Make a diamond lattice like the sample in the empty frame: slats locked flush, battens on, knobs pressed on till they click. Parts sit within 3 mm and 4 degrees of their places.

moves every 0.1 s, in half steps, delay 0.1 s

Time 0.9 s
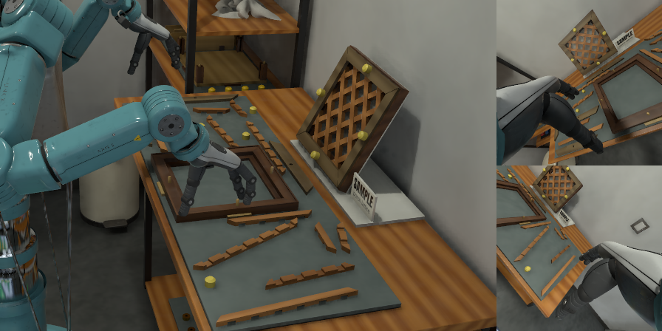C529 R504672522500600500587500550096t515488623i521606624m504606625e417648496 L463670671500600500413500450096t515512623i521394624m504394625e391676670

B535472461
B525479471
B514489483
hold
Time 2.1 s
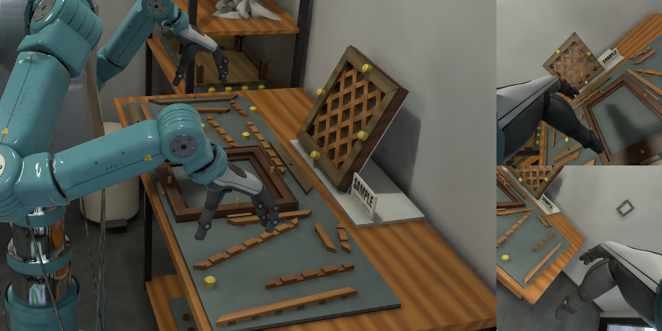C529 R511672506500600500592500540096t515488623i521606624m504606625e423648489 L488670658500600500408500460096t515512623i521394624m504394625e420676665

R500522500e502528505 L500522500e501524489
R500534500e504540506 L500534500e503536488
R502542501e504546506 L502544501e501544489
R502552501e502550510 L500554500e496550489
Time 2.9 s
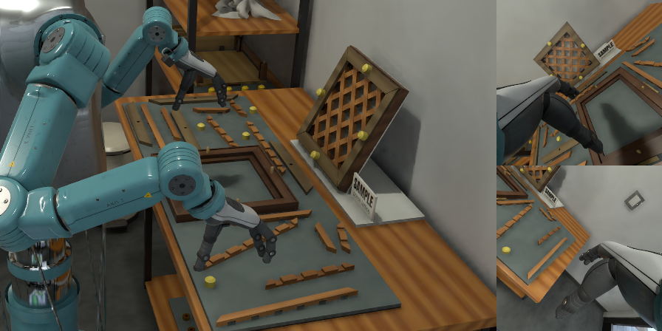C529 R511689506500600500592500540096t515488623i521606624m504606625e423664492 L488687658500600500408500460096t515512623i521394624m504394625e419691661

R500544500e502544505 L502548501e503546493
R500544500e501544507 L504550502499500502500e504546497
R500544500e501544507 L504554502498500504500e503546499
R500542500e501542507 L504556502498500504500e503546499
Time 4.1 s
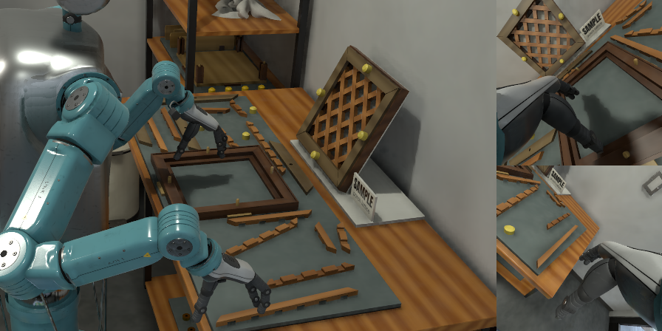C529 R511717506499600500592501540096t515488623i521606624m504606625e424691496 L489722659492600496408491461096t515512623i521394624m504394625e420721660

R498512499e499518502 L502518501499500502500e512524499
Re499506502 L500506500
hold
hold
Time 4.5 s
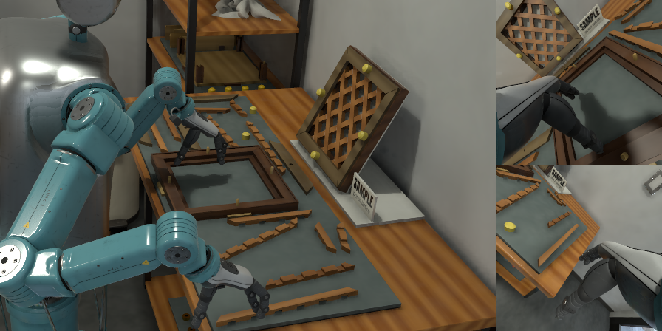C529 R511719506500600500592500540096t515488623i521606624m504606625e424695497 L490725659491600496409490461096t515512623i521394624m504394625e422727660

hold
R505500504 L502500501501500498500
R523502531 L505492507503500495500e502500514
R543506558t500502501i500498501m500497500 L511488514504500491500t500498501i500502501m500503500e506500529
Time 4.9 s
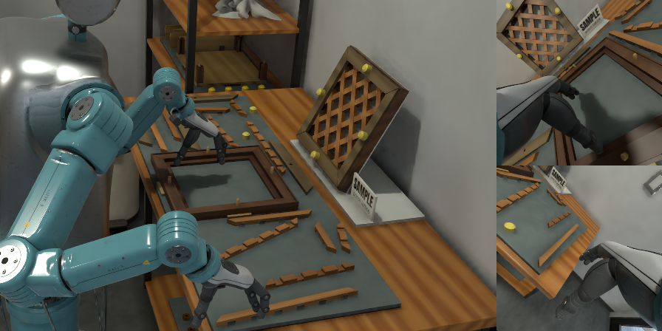C529 R512719507500600500592500540096t515488623i521606624m504606625e424695497 L490725659492600496408491461096t515512623i521394624m504394625e422727660

R554506573t500508501i500492501m500492500 L524492529505502489500t500492501i500508501m500508500e508500553
R555506575t500511501i500489501m500488500 L534498541505502489500t500489501i500511501m500512500e510498571
R555506575t500512500i500488500m500488500 L539500548503502493500t500488500i500513500m500512500e516492572
R553506574t500512500i500489500m500488500 L541500549t500488500i500511500m500512500e520486565
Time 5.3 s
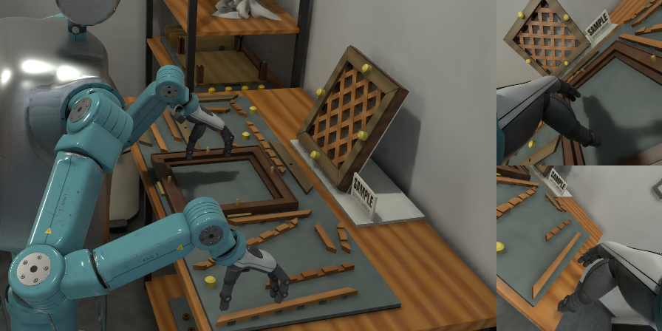C529 R523720522500600500592501540083t515497624i521595626m504596625e435696494 L496724666499600500408499461083t515503624i521405626m504404625e424726670

R552504572501502498500t500512500i500489500m500488500 L541500549499502497500t500488500i500511500m500512500e522480569
R548504566501508498500t500514500i500488500m500488500 L539500548t500486500i500512500m500512500e520476574
R538504554500524500500t500513500i500489500m500488500 L539500548500502500500t500487500i500511500m500512500e520472574
R529504541500540500500t500511500i500488500m500488500 L541498549500504500500t500489500i500512500m500512500e519466571
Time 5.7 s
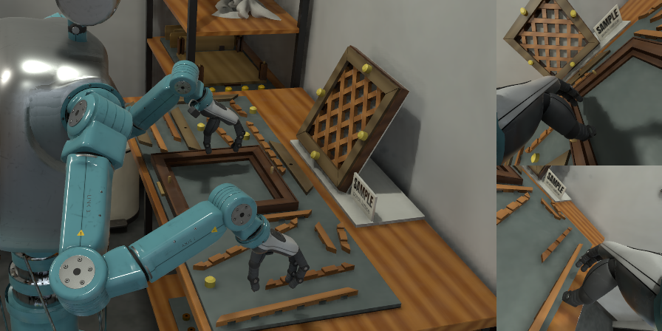C529 R534721537500600499594501535053t515513624i521581626m504581625e451694492 L504724676500600501407500463052t515487624i521420626m504419625e429722685

R526504535501548498500t500509500i500488500m500488500 L541500549t500491500i500511500m500512500e514468562
R524502534501550498500t500508500i500494500m500495500 L539500548498502499500t500492500i500506500m500505500e513474542
R524502534502550501500t500502500i500496500m500496500 L539500548498502499500t500498500i500504500m500504500
R526502535502550501500t500503500 L541500549t500497500
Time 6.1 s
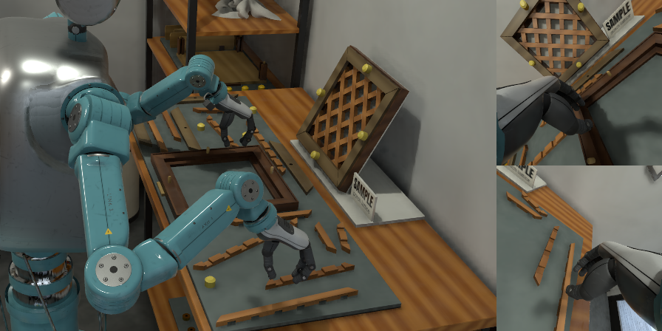C529 R539722544500600499600500501030t515524624i521569626m504569625e463693493 L513723687500600500406500465030t515476624i521431626m504431625e432716697

R526504535501550498500t500503499i500495499m500497499e574516540 L541500549501502498500t500497499i500504499m500503499
R524504534501550498500t500501500i500499500m500499500e569532555 L541500549501504498500t500499500i500501500m500501500
R524504534500548500500t500501500e564540569 L539500548t500499500
R524502534500546500500e559536575 L539500548500502500500
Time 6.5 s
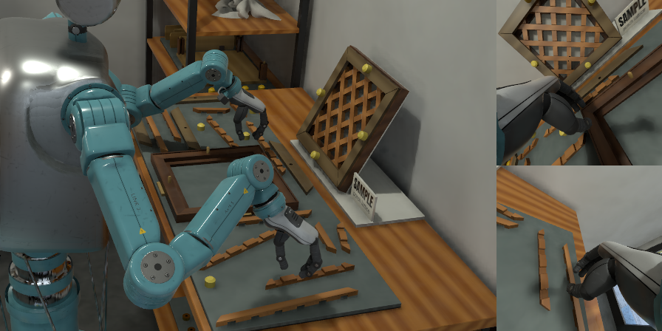C529 R544723551500600500594500465025t515526624i521566625m504567625e479696501 L522723697500600500406500467025t515474624i521434625m504433625e436712701

R521500535500542500500i500501500e557518565 L535500543
R519500534500538500500e568464529 L531500537
R519502529500536500500e577414502 L530502534501502498500
R518504522500538500500e575398501 L527506531
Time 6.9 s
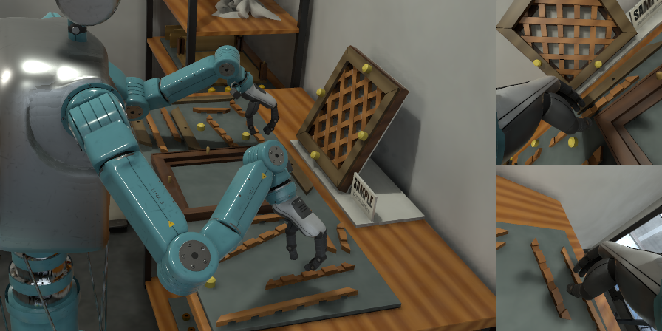C529 R549723559500600500578500438026t515526624i521567625m504567625e492698514 L529724706499600500405500467025t515474624i521433626m504433625e440707703

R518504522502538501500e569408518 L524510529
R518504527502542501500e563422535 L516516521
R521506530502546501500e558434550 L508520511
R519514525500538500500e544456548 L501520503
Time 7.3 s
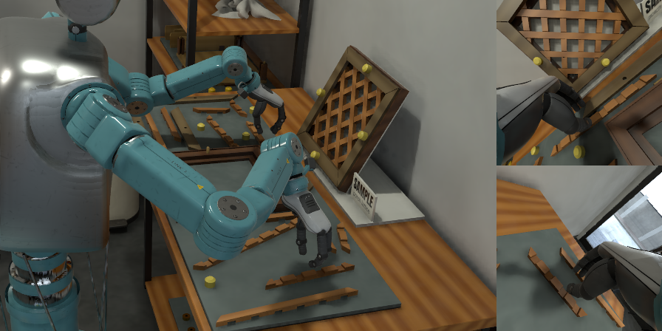C529 R553724564500600500556500417026t515526624i521567625m504567625e507679517 L533726711500600500405500468025t515474624i521433626m504433625e443704704

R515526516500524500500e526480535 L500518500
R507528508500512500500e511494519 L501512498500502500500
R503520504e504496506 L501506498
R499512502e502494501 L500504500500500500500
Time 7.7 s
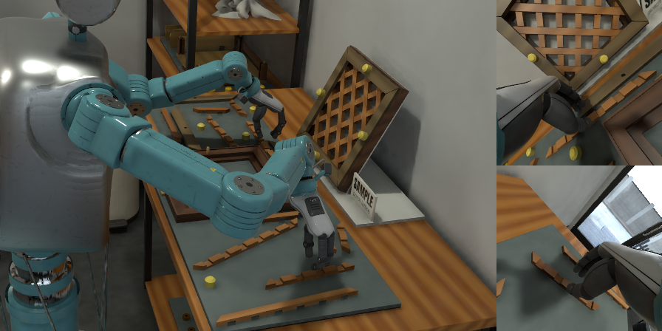C529 R555729567500600500542500409026t515526624i521567625m504567625e514673525 L534729711500600500405500469025t515474624i521433626m504433625e442705704

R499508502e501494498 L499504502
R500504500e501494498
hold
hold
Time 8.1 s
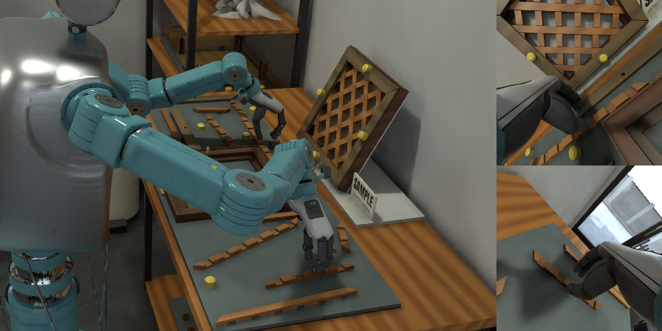C529 R555730567500600500542500409026t515526624i521567625m504567625e514672525 L533730712500600500405500469025t515474624i521433626m504433625e442705704

L488500516
L478500532500502500500
L479500530
L487500518
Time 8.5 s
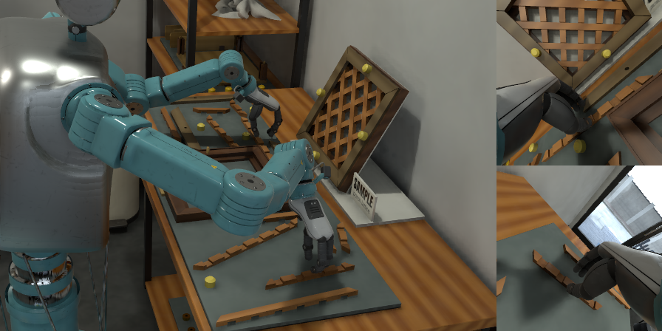C529 R555730567500600500542500409026t515526624i521567625m504567625e514672525 L531730716500600500405500469025t515474624i521433626m504433625e440706706

L494500508
L498502504
L499502502
hold
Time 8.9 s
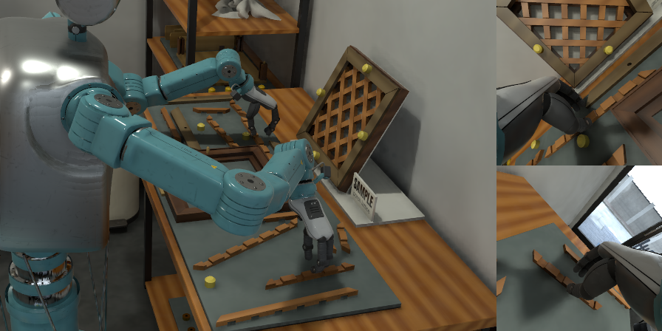C529 R555730567500600500542500409026t515526624i521567625m504567625e514672525 L529730717500600500405500469025t515474624i521433626m504433625e438706707

hold
L496504498
L495510497
L496516500
L497522501
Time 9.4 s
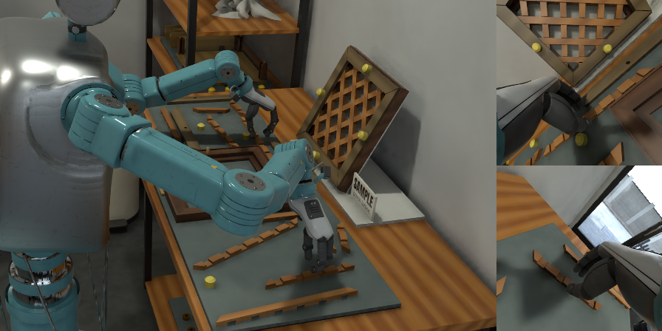C529 R555730567500600500542500409026t515526624i521567625m504567625e514672525 L529731717500600500405500469025t515474624i521433626m504433625e437706707

L500526500
L500526500t500498500i500504500m500503500
L500518500t500496500i500506500m500505500
L500512500t500496500i500506500m500505500
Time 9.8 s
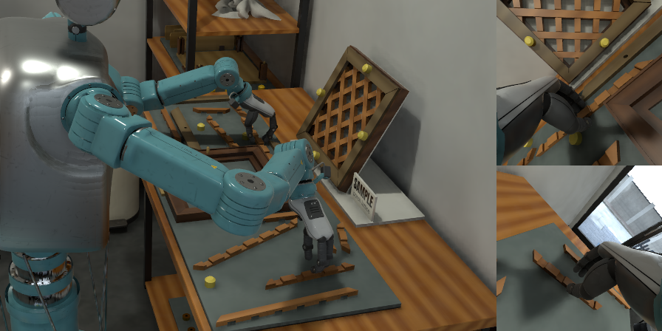C529 R555730567500600500542500409026t515526624i521567625m504567625e514672525 L528736717500600500405500469023t515473624i521435626m504434625e436708706

Lt500496500i500506500m500505500
Lt500496500i500506500m500505500
Lt500496500i500507499m500505500
Lt499500500i500503499m500501500
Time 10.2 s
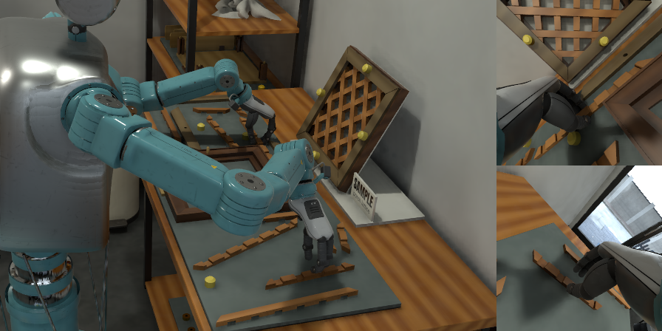C529 R555730567500600500542500409026t515526624i521567625m504567625e514672525 L529737717500600500405500469013t516469625i521440626m504440626e436708706

Lt500494498i500505498m500501499
Lt501489496i499507497m500502498
Lt501485496i499510497m500504498
Lt501487496
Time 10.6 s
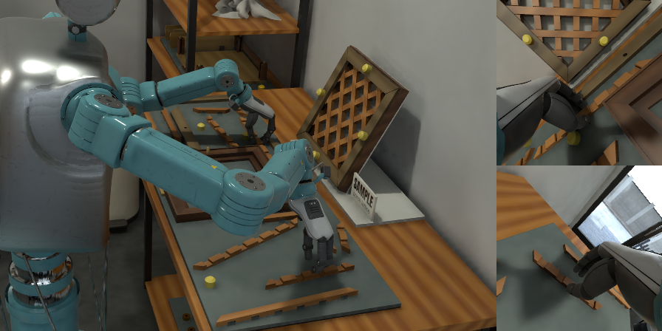C529 R555730567500600500542500409026t515526624i521567625m504567625e514672525 L529737717500600500405500469012t515468624i521442626m504441625e436708706

hold
L500502500500502500500e492486525
Le488470548
Le490462553
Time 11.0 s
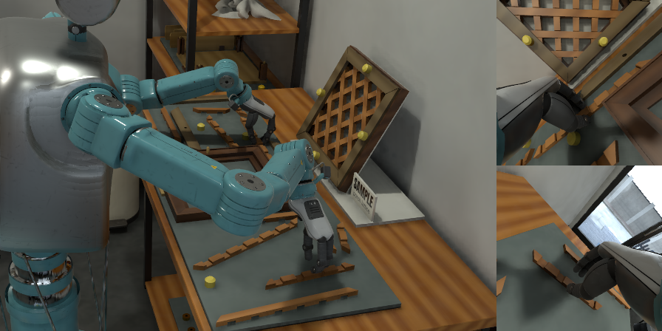C529 R555730567500600500542500409026t515526624i521567625m504567625e514672525 L529737717500600500405500470011t515468624i521442626m504441625e435707708

Le492458549
Le493454546
Le496452540
Le500452538
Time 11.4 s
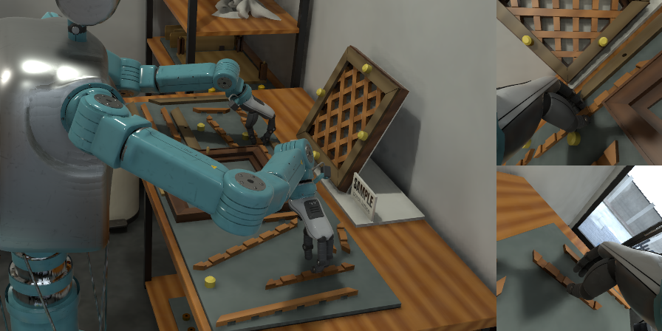C529 R555730567500600500542500409026t515526624i521567625m504567625e514672525 L529737717500600501405500470011t515468624i521442626m504441625e433698719

Le501452534
Le504450529
Le506450525
Le507450521
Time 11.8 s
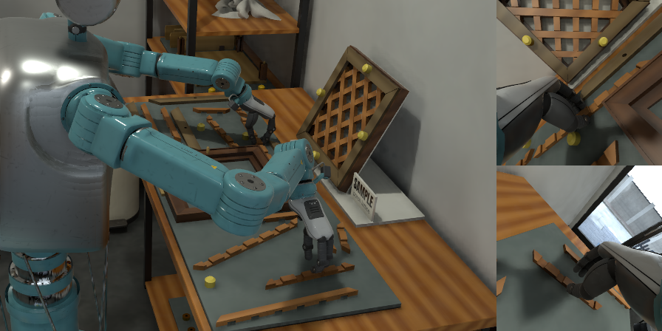C529 R555730567500600500542500409026t515526624i521567625m504567625e514672525 L529737717500600500405500470011t515468624i521442626m504441625e434688726

Le509450518
Le511448514
Le513450511
Le513450506
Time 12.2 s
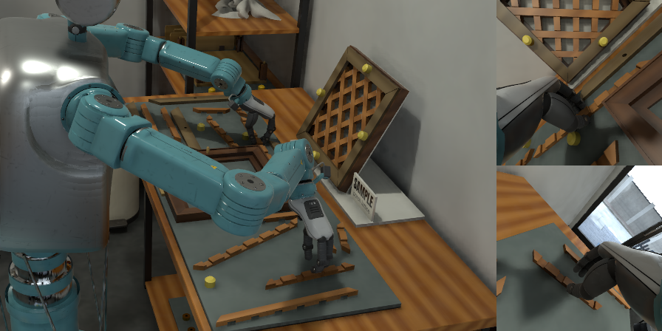C529 R555730567500600500542500409026t515526624i521567625m504567625e514672525 L529737717500600500405500470011t515468624i521442626m504441625e436674730

Le516448503
Le517448502
Le519450498
Le519450493
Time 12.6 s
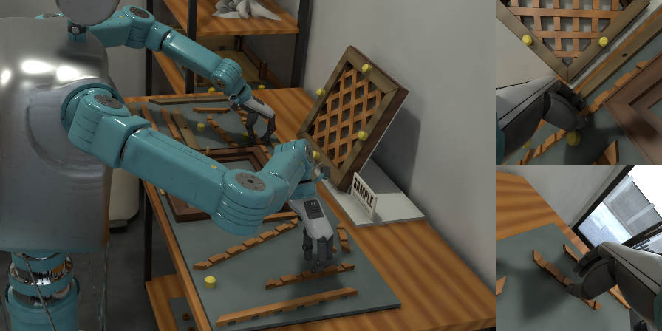C529 R555730567500600500542500409026t515526624i521567625m504567625e514672525 L529737717500600500405501470011t515468624i521442626m504441625e439666731

L498496499e517452493
L498476499e508458497
L501456498
L499444497500498500500
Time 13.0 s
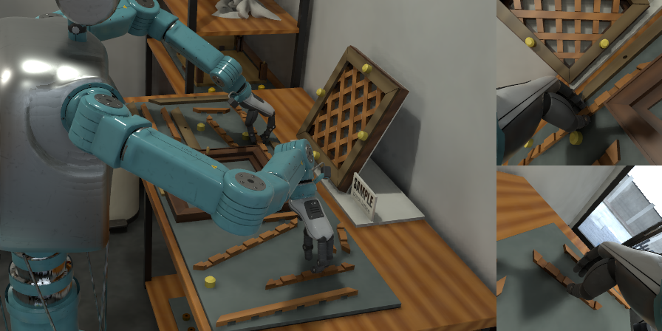C529 R555730567500600500542500409026t515526624i521567625m504567625e514672525 L528734717500600500405500470011t515468624i521442626m504441625e441656730

L494448484500492500500
L483460452500480500500
L470474419500468500500
L462488399500458500500e537488474
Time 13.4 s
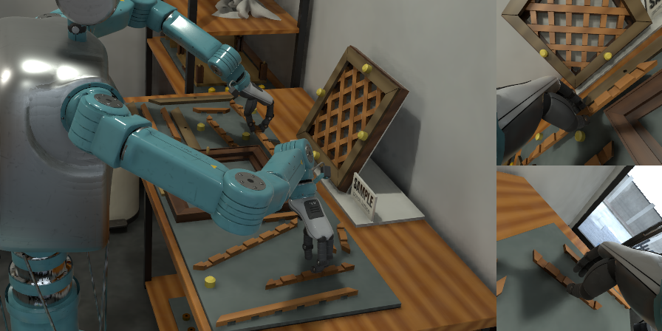C529 R555730567500600500542500409026t515526624i521567625m504567625e514672525 L526725710500600500408500461011t515468624i521442626m504441625e440651731

L459496391500454500500
L458500389499454502500
L457502386499454502500
L456504388501454503500e571512426
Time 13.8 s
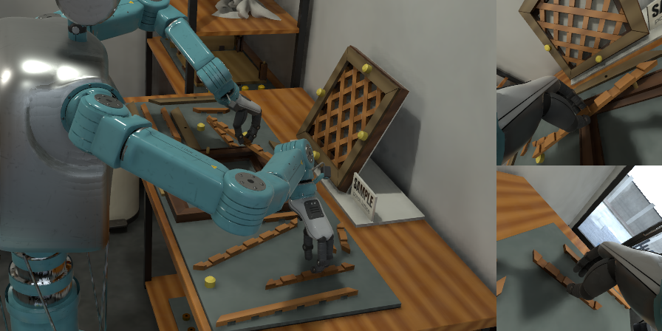C529 R555730567500600500542500409026t515526624i521567625m504567625e514672525 L517723688501600500426500433011t515468624i521442626m504441625e449650724

L458502393501456503500e569514418
L463502407499462502500e557518423
L471510426500470500500
L484526455499482502500
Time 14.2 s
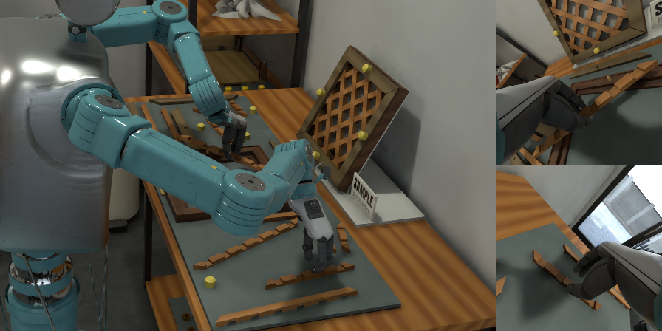C529 R555730567500600500542500409026t515526624i521567625m504567625e514672525 L509724667501600500449500414011t515468624i521442626m504441625e463653708

L493534479499490502500
L496528494
L498518499
hold
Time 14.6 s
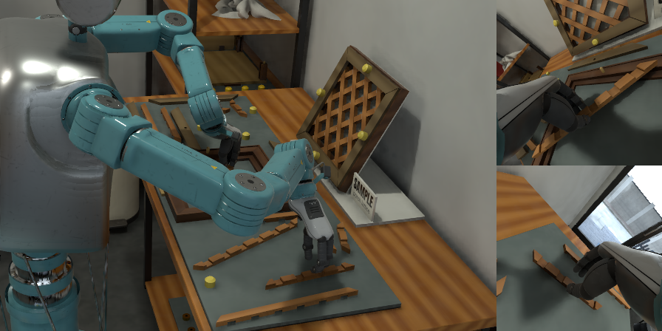C529 R555730567500600500542500409026t515526624i521567625m504567625e514672525 L507730662500600500455500411011t515468624i521442626m504441625e467659702

L500504500
hold
hold
hold
R498514499 L498506499499500497500
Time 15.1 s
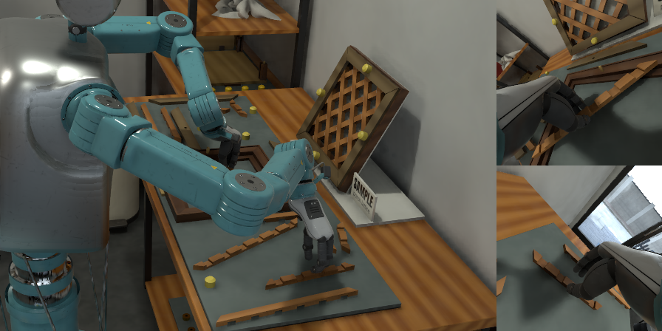C529 R555730567500600500542500409026t515526624i521567625m504567625e514672525 L507730662500600500455500411011t515468624i521442626m504441625e467659702

R494528499 L496512498498498495500
R496532500 L496516498
R498526499t500502500i500497500m500497500 L500516500
R500518500t500505500i500495500m500495500 L500516500
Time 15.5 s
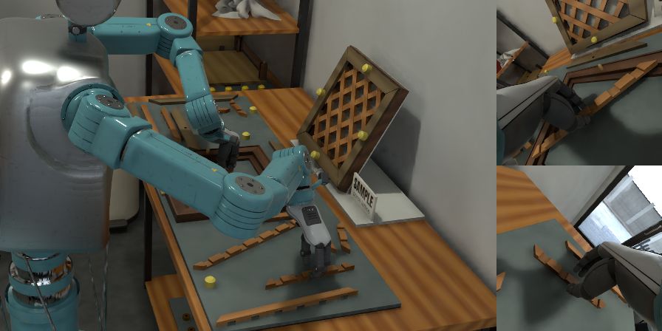C529 R555735567500600500542500409026t515526624i521567625m504567625e514674526 L507732662502600499456500410011t515468624i521442626m504441625e466661702

R500512500i500495500m500495500 L500514500
Rt500504500i500494500m500495500 L503508504
Rt500504500i500494500m500495500 L505504509
Rt500504500i500494500m500494500
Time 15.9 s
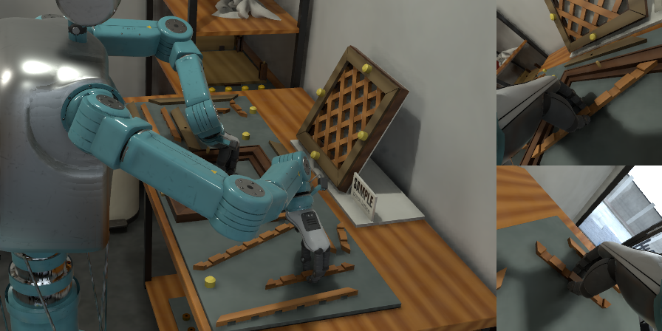C529 R555737567500600500542500409016t515531624i521562626m504562626e514675526 L507735662502600499456500410011t515468624i521442626m504441625e466663702

Rt500501500i500498500m500499500 L502502505t502490497i500507497m500503499
Rt500506498i500496498m500499498 Lt501497499i500502499m500501500
Rt501511496i499493497m500498498 L501502503t500501500i500499500m500499500
Rt501514496i499491497m500496498 Li500498500m500498500
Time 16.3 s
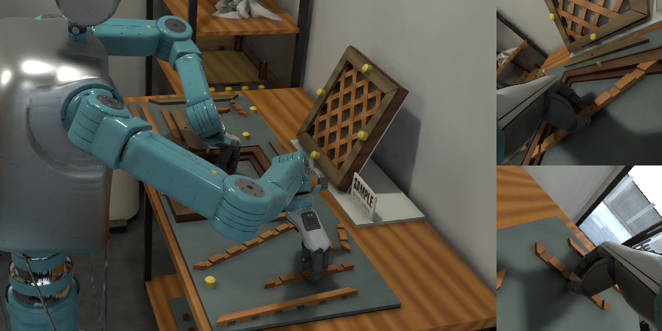C529 R555737567500600500542500409013t515531625i521559626m504560626e514675526 L507735663502600499456500410012t515469624i521442626m504441625e466663703

Lt500501500i500498500m500497500
Ri500491497m500495498 Lt500502500i500497500m500497500
Lt500505500i500493500m500494500
Lt500505500i500493500
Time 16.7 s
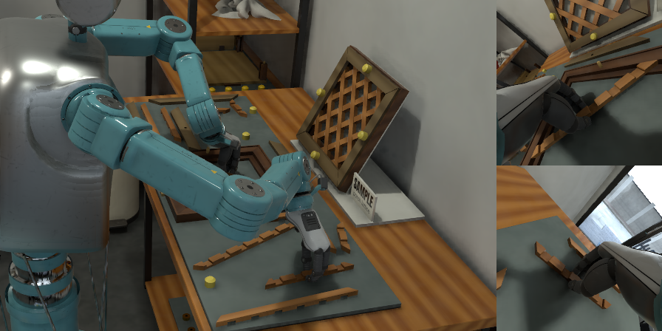C529 R555737567500600500542500409011t515533624i521559626m504559625e514675526 L508736664502600499456500410018t515471624i521439626m504438625e466663703

Lt500502500
Lt500499500
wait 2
R500478500 L500478500501500503500i500501500e502480496
R500456500 L501456503502500505500i500500499m500499500
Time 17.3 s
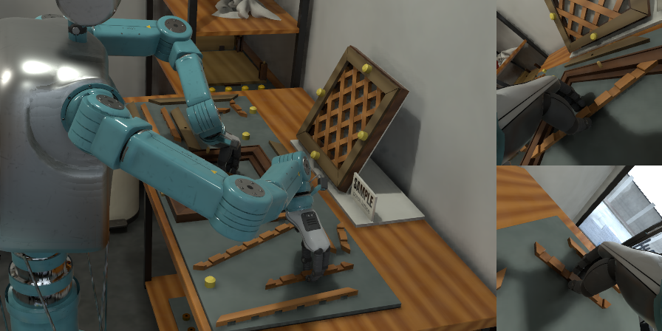C529 R555737567500600500542500409011t515532624i521558626m504559625e514675526 L508735664502600499456500410025t515473624i521433626m504433625e466663703

R498442504500498500500e503470493 L499444511503504504500
R490446511500492500500e507462495 L497448530501508503500
R472458535500470500500e506470496 L496464567500518500500
R453474560500448500500e505488504 L492486600500530500500
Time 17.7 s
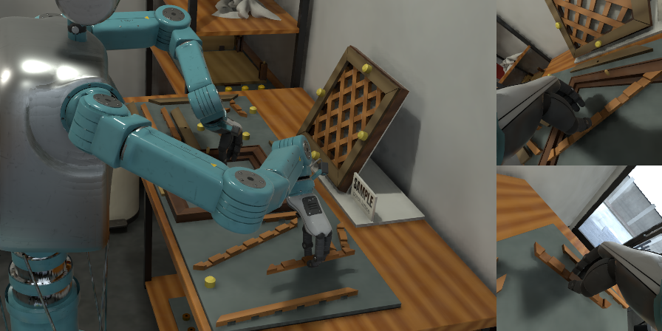C529 R554727568500600500545500410011t515532624i521558626m504559625e514669525 L507725666500600500453500412025t515473624i521433625m504433625e464655706

R441488576500438500500e506496510 L489498619500534500500i500500501
R439496580500434500500e507498517 L488500621500534500500
R439500580499432502500e508502520 L489500619500536500500
R439500580499432502500e509502522 L489498619500536500500
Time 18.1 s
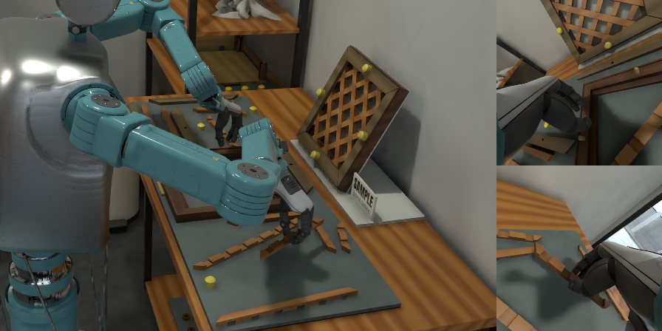C529 R543723582501600500578499437011t515532624i521558626m504559625e516667526 L505724690500600500434500425026t515473624i521432626m504432625e447650726

R438502579502434501500e509502527 L488500621500536500500
R439500580502434501500e510502529 L491500620500534500500
R439500580500434500500e511502532 L491508611500532500500
R440500578500434500500e510500534 L491516596500528500500
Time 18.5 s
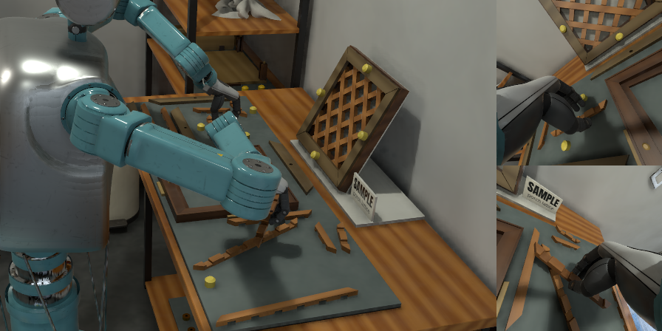C529 R529723599500600500598500482011t515532624i521558626m504559625e518668532 L503723715500600500417500444026t515473624i521433626m504432625e424649738

R440500578502434501500e509498536 L495524560501518498500
R440500578501432503500e508508535 L499528521
R440500578499432502500 L499522502
R438500579502434501500 L501514498
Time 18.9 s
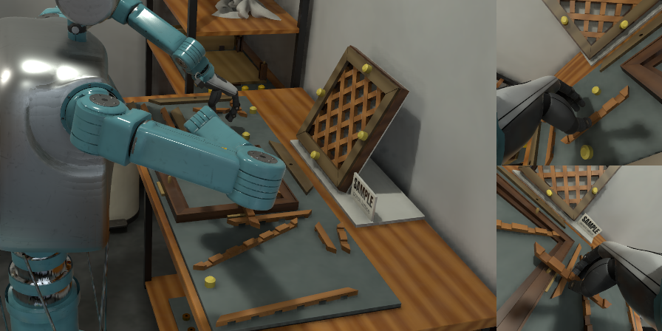C529 R516723616500600500595500531011t515532624i521558626m504559625e520668540 L502728729500600500410500457026t515473624i521433626m504432625e416651741

R438500579502434501500
R440500578502434501500e506492547
R447500572502440501500 L500500500
R455504561502448501500
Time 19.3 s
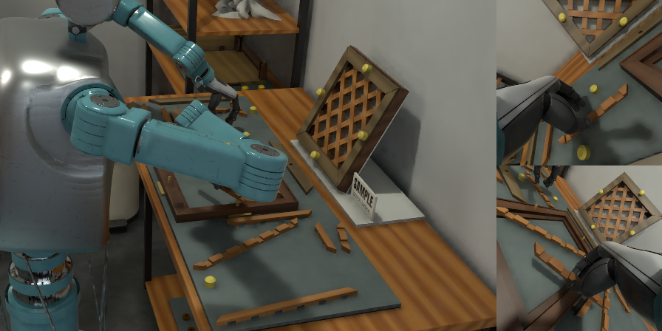C529 R503723633500600500569500573011t515532624i521558626m504559625e521669550 L502730729500600500410500456026t515473624i521433626m504432625e417652741

R469520541500466500500
R482534523500480500500
R493532510
R499520502501498503500
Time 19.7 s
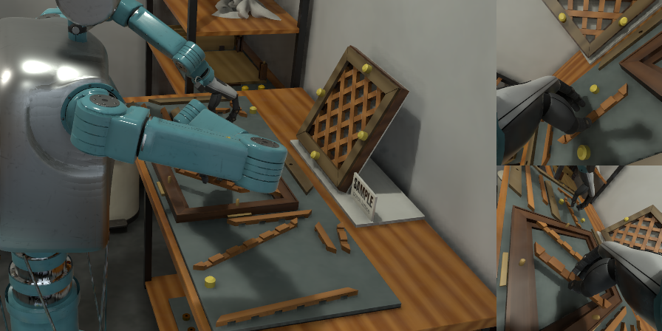C529 R496728642501600500545500589011t515532624i521558626m504559625e521671557 L502730729500600500410500456026t515473624i521433626m504432625e416652741

R500510500
hold
R500502500
Rt502513496m501496499
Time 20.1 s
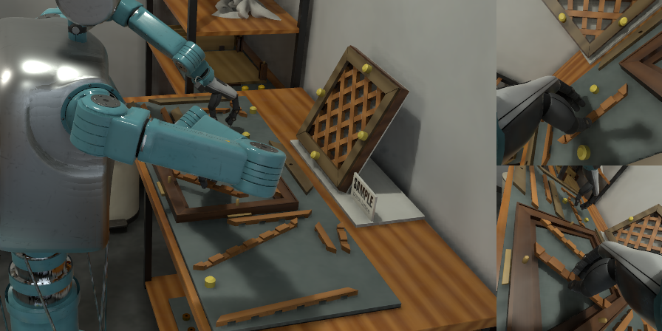C529 R495730643500600500545500589011t515532624i521558626m504559625e521672557 L502730729500600500410500456026t515473624i521433626m504432625e416652741

hold
hold
R501506498500502500500 L500514500
R501512498 L498530499
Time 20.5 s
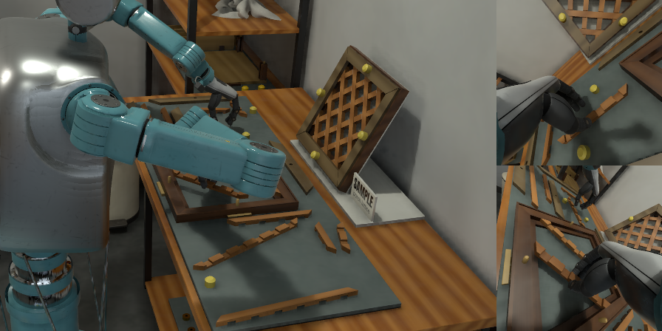C529 R495730643500600500545500589011t515533624i521558626m505559626e521672557 L502730729500600500410501456026t515473624i521433626m504432625e417652741

R500518500500502500500 L498534499
R500518500 L501526498t500498500i500504500m500503500
R500516500 L501518498t500495500i500507500m500505500
R500514500e499502502 L500510500m500505500
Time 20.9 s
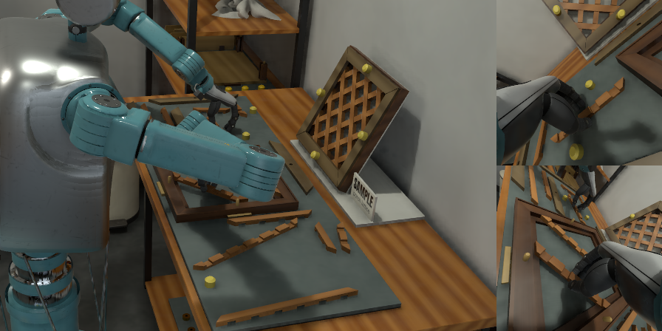C529 R496733642500600500546500589011t515533624i521558626m505559626e520674557 L502736728500600500410500456024t515473624i521434626m504433625e418655740

R497508496 Lt500496500i500507499m500505500
R496502494 Lt500496500i500507499m500505500
R496502494 Lt500501500i500501500m500505500
Rt501510497i499493498m500497499 Lm500505500
